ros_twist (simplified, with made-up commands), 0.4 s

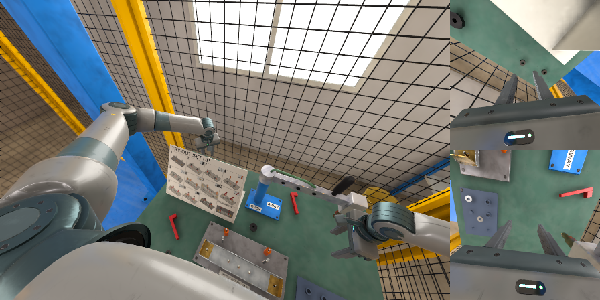R 407 -304 1012, 0 1 -100, 100 -1 0, 72. L 650 367 964, 14 14 -98, -70 71 1, 44. Base. Camera 130 31 1667, 63 26 -73, 39 -92 0

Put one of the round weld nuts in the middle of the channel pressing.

right_twist: {linear: {x: 0.000, y: 0.000, z: 0.000}, angular: {x: 0.00, y: 0.00, z: 0.00}}
right_gripper: {position: 0.072}
left_twist: {linear: {x: 0.001, y: -0.001, z: -0.090}, angular: {x: 0.00, y: 0.00, z: 0.00}}
left_gripper: {position: 0.044}
cmd_vel: {linear: {x: 0.000, y: 0.000}, angular: {z: 0.000}}
